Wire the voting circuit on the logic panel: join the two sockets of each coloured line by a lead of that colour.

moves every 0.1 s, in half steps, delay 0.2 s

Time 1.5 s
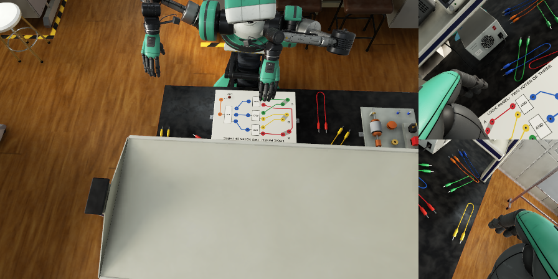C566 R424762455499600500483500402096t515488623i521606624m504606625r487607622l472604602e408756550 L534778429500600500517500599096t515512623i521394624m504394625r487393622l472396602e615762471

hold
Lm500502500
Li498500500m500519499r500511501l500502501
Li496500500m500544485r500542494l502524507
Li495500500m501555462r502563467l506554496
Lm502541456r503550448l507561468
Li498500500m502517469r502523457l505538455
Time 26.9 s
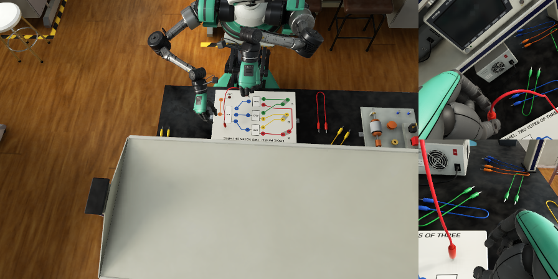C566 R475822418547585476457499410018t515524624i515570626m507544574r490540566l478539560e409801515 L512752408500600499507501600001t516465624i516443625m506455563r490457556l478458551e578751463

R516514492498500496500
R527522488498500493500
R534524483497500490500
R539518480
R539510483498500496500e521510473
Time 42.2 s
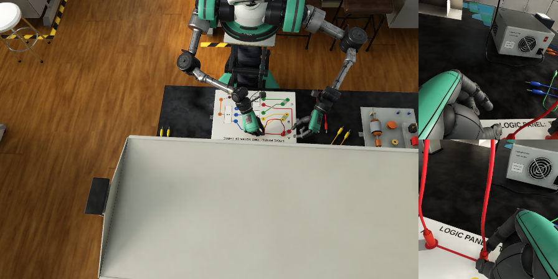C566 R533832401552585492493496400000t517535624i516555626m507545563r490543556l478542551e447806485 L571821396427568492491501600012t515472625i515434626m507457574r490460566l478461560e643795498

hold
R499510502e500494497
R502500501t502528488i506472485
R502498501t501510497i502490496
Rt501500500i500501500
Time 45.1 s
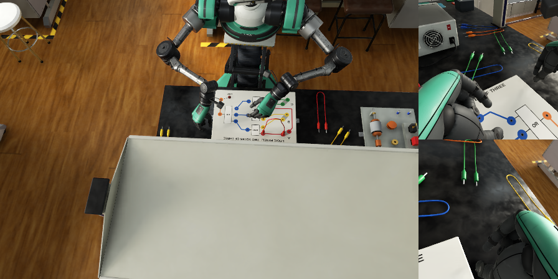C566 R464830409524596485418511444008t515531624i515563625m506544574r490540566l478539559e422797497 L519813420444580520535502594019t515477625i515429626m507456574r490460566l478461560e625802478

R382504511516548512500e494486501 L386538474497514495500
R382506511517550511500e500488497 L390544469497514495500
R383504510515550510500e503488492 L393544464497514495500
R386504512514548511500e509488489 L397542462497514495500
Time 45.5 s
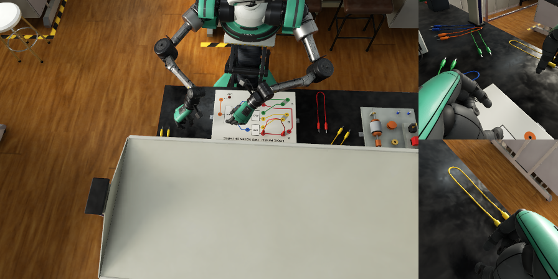C566 R438831412512599489403509477010t515529624i515564626m506544574r490540566l478539560e420795498 L494821416450583525546501589019t515477625i515429626m507456574r490460566l478461560e603805466

R392504511514544511500e511488486 L409540467498512496500
R403504510513540510500e516486482 L424532471497508498500
R437522506509526507500 L445526477497506498500
R470532502503512505500 L464514482
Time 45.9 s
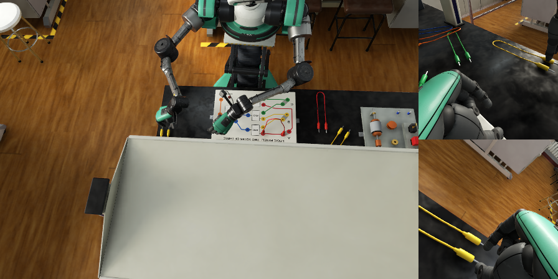C566 R414832415503600497401503512010t515529624i515564626m506544574r490540566l478539560e421792497 L474830409456585530555499583019t515477625i515429626m507456574r490460566l478461560e580804461

R493528502 L483510489
hold
R503500500500500500500 L501498498500500500500
hold
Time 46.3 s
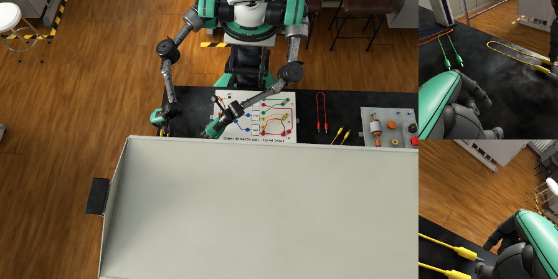C566 R408837416500600500402500521010t515529624i515564626m506544574r490540566l478539560e423793495 L467833406458586530557499582019t515477625i515429626m507456574r490460566l478461560e568802462

hold
R498500496500496500500
R496504492497492500500
R496508486497486500500
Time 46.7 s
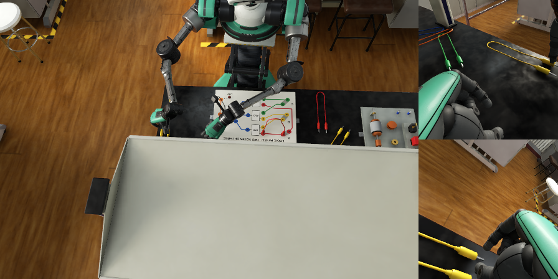C566 R408837415500600500402500521010t515529624i515564626m506544574r490540566l478539560e424793495 L467833406458586530557499582019t515477625i515429626m507456574r490460566l478461560e568802462

R494512482499482502500
R494514482499484502500
R494518488497488500500
R497520495
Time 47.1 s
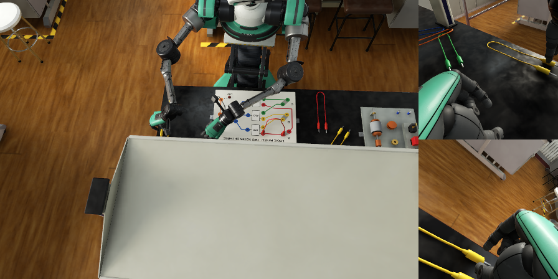C566 R407839412500600499401500510010t515529624i515564626m506544574r490540566l478539560e423793495 L467833406458586530557499582019t515477625i515429626m507456574r490460566l478461560e568802462

R500522500500498500500
R502522501
R502518501
R500510500
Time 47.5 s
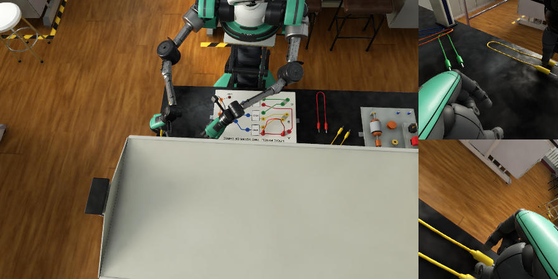C566 R406843411500600499400500506010t515529624i515564626m506544574r490540566l478539560e424795495 L467833406458586530557499582019t515477625i515429626m507456574r490460566l478461560e568802462

hold
hold
Ri500501500
Rt500502500i500498500
R500504500t500504500i501496500
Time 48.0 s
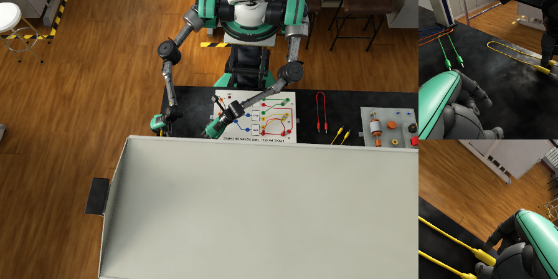C566 R406844411499600498400499506010t515529624i515564625m506544574r490540566l478539560e424796495 L467833406458586530557499582019t515477625i515429626m507456574r490460566l478461560e568802462

R500500500
Rt500504500i501495500
R501500498t500503500i501494500 L500500500
R503498500t499503500
R503496500t500503500i501494500
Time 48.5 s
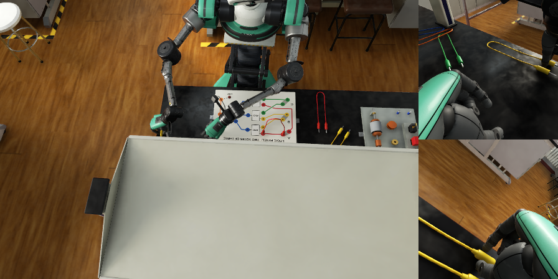C566 R406844411499600498400499507005t515533624i516561626m506544574r490540566l478539560e424796495 L467833406458586530557499582019t515477625i515429626m507456574r490460566l478461560e568802462

Rt500502500i500496499
Rt501507498i501492497m500500498r500500499l501500499
R499498502t502512496i502488495m500500497r500500497l501500497
Rt502513495m500500497
